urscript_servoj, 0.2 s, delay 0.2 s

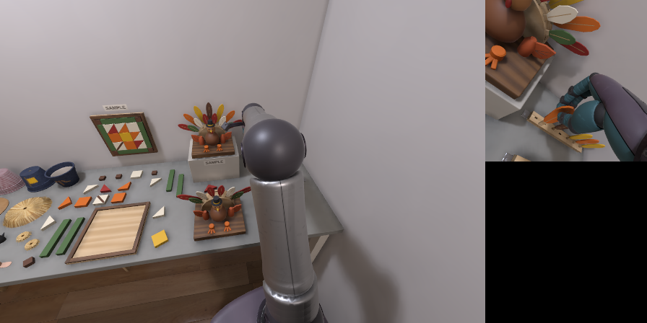R joints -1 28 -18 80 5 32 -9, 668 -139 213, 4 -18 -98, 98 -16 7, 0, tips 15 40 124, 24 54 125, 6 54 125, -10 42 56, -22 42 51. Torso joints 545. Base. Head -20 40. Camera 22 125 681, 72 -26 -64, -34 -94 0
servoj([-0.0139, 0.4839, -0.3134, 1.3955, 0.0833, 0.5533, -0.1558])
rq_move(255)
set_thumb([0.015, 0.040, 0.124])
set_index([0.024, 0.054, 0.125])
set_middle([0.006, 0.054, 0.125])
set_ring([-0.010, 0.042, 0.056])
set_little([-0.022, 0.042, 0.051])
set_torso([0.545])
set_base([0.000, 0.000, 0.0000])
set_head([-0.3416, 0.6971])

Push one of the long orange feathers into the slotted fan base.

servoj([-0.5394, 0.3993, -0.5908, 1.5212, -0.3399, 0.6368, 0.2992])
set_thumb([0.017, 0.056, 0.118])
set_index([0.022, 0.047, 0.122])
set_middle([0.006, 0.047, 0.122])
set_ring([-0.011, 0.042, 0.057])
set_base([0.000, 0.000, -0.0001])
set_head([-0.3388, 0.6985])
